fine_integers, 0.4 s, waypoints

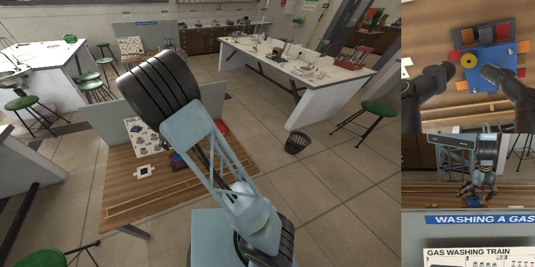R 575 377 923, 0 0 -100, 9 -100 0, 31, tips 0 -28 176, 30 125 157, 0 26 178, -30 124 157. Camera 20 201 1643, 69 -2 -73, -3 -100 0
57533,37677,92252,-31343,-1370,47,3109,0,-2836,17615,3034,12466,15708,0,2603,17831,-3034,12440,15712

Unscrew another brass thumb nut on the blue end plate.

57503,37440,89431,-31352,-1404,-65,3018,0,-2827,17623,3034,12462,15719,0,2577,17847,-3034,12458,15695
